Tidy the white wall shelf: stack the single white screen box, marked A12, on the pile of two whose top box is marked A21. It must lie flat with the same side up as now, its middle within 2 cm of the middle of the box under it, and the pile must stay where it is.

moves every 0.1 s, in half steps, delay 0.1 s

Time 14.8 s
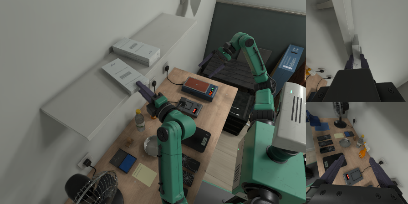C549 R566654441428564473451481585080e648666417 L481607368439500579500400500020e518652264

hold
hold
hold
L501492497
L500484500
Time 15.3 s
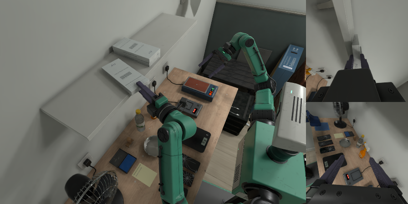C549 R566654441428564473451481585080e648666417 L482607368439500579500400500020e518652264

L500472500
L501462497
L502448496
L504440495504500502500
L503452493
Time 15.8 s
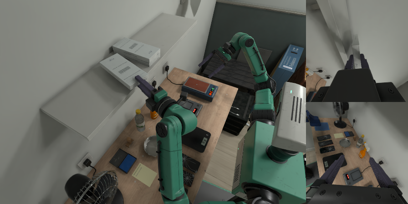C549 R566654441428564473451481585080e648666417 L481599369439501579500400501020e519647267

L501468495
L501482495
L501494495500500500500
hold
hold
